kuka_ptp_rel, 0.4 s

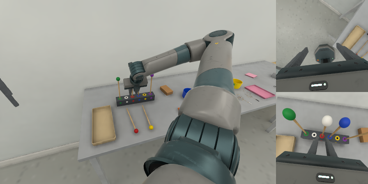R joints -6 103 -8 131 59 -69 93, 477 -566 111, 38 -34 -86, -66 -75 0, 30. L joints 113 12 -90 81 112 -98 71, 602 -12 321, 0 0 -100, 0 -100 0, 128. Torso joints 642. Camera 104 -75 581, 45 -66 -60, -83 -56 0

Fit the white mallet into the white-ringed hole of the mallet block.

R: PTP_REL {A1 -5.23, A2 -0.19, A3 5.37, A4 -5.22, A5 1.57, A6 1.78, A7 -3.82}
R: GRIP(23.9)
